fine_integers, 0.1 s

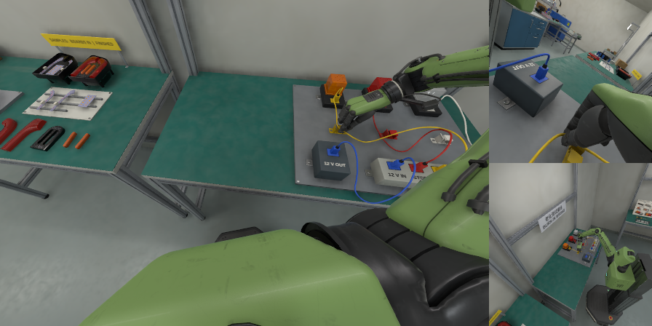R 422 -415 42, -6 18 -98, 13 98 18, 0, tips 15 41 126, 16 53 126, 7 44 64, -10 42 57. Base. Camera 115 -12 474, 48 -9 -87, -18 -98 0
42223,-41497,4230,-1832,-30500,-2772,0,1485,4098,12575,1636,5275,12596,656,4412,6421,-994,4207,5730,0,0,0

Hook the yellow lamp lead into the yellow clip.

42161,-41399,3158,-1831,-30632,-2688,0,1579,5308,12194,1815,4225,12243,653,4413,6410,-992,4210,5722,-11,0,1
